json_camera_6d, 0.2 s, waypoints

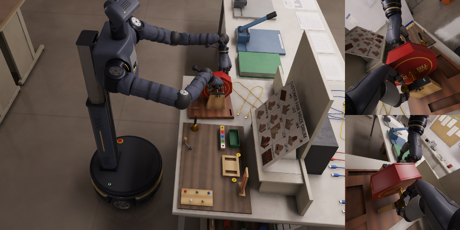R 243 -146 2019, -2 69 72, 73 -49 48, 10, tips 13 30 124, 15 64 125, 6 45 63, -10 42 56, -22 42 51. L 306 -254 2121, -2 69 72, -13 -72 68, 11, tips 15 -28 124, 16 -63 126, 7 -45 62, -10 -43 56, -22 -42 51. Base. Camera 1535, 2 -69 -73
{"right": {"position": [0.243, -0.146, 2.019], "rotation": [-0.685, -0.536, 0.494, 0.728, -0.485, 0.484], "gripper": 0.010, "thumb": [0.013, 0.030, 0.124], "index": [0.015, 0.064, 0.125], "middle": [0.006, 0.045, 0.063], "ring": [-0.010, 0.042, 0.056], "little": [-0.022, 0.042, 0.051]}, "left": {"position": [0.306, -0.254, 2.121], "rotation": [-0.992, 0.078, -0.102, -0.126, -0.721, 0.681], "gripper": 0.011, "thumb": [0.015, -0.028, 0.124], "index": [0.016, -0.063, 0.126], "middle": [0.007, -0.045, 0.062], "ring": [-0.010, -0.043, 0.056], "little": [-0.022, -0.042, 0.051]}, "base": [0.000, 0.000, 0.000]}

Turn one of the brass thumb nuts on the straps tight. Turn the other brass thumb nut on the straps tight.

{"right": {"position": [0.243, -0.147, 2.019], "rotation": [-0.801, -0.443, 0.402, 0.598, -0.571, 0.562], "gripper": 0.013, "thumb": [0.013, 0.027, 0.124], "index": [0.015, 0.067, 0.125], "middle": [0.006, 0.045, 0.062], "ring": [-0.010, 0.042, 0.056], "little": [-0.021, 0.041, 0.051]}, "left": {"position": [0.306, -0.254, 2.121], "rotation": [-0.955, 0.201, -0.219, -0.297, -0.696, 0.654], "gripper": 0.014, "thumb": [0.015, -0.025, 0.124], "index": [0.016, -0.066, 0.126], "middle": [0.007, -0.045, 0.062], "ring": [-0.010, -0.043, 0.055], "little": [-0.021, -0.041, 0.051]}, "base": [0.000, 0.000, 0.000]}
